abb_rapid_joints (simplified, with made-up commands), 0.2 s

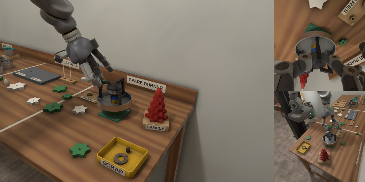R joints -29 9 -27 128 -41 33 -14, 547 -57 941, 33 -30 -90, 80 59 9, 2, tips 0 -15 175, 30 95 176, 0 10 178, -30 95 176. Torso joints 686. Camera 65 -576 1239, 74 52 -43, 59 -80 5
MoveAbsJ [-29.1,9.4,-26.7,128.2,-40.5,32.6,-13.5], v10, fine, tool0;
g_MoveTo 2.2;
Set_thumb [0.0,-15.5,175.0];
Set_index [30.3,94.9,176.3];
Set_middle [0.0,10.0,178.1];
Set_ring [-30.3,94.7,176.5];
Set_torso [685.6];

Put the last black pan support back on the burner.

MoveAbsJ [-28.9,9.4,-26.7,128.2,-40.4,32.7,-13.8], v10, fine, tool0;
g_MoveTo 5.2;
Set_thumb [0.0,-18.1,175.0];
Set_index [30.3,95.0,176.2];
Set_middle [0.0,11.6,178.1];
Set_ring [-30.3,95.2,176.5];
